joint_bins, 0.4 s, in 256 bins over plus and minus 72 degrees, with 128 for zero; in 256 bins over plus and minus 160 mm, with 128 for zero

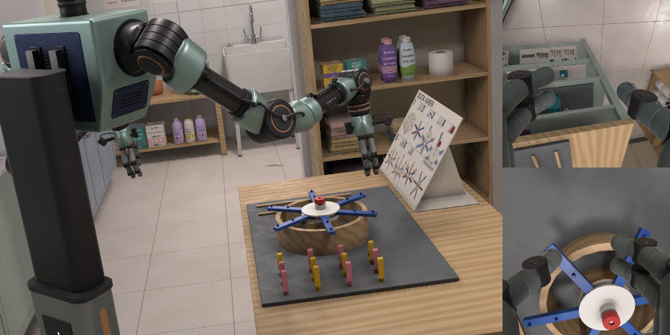R joints 39 21 60 8 -100 134, 589 -447 185, -2 -13 -99, -83 -56 9, 43, tips 0 -31 146, 12 29 147, -12 29 147. L joints -7 14 123 14 -101 -137, 420 278 174, 25 0 -97, 79 58 20, 54, tips 0 36 145, 12 -35 147, -12 -35 146. Torso joints 937. Base. Camera -1019 -1294 789, 75 59 -30, 58 -81 -12

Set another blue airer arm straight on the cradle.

130 120 111 126 145 81 87 128 128 128 128 128 128 128 128 128 128 128 128 128 128 128 111 128 128 128 128 128 128 128 128 128 128 128 128 128
